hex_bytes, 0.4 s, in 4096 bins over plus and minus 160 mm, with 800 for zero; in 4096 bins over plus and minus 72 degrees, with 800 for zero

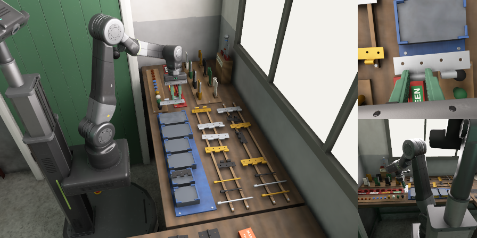R -26 805 1136, 5 96 -26, -98 0 -18, 24. Base. Camera 881, -1 64 77, 100 2 0

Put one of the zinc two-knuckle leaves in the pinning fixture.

813800801800800800FFF7B44D2800
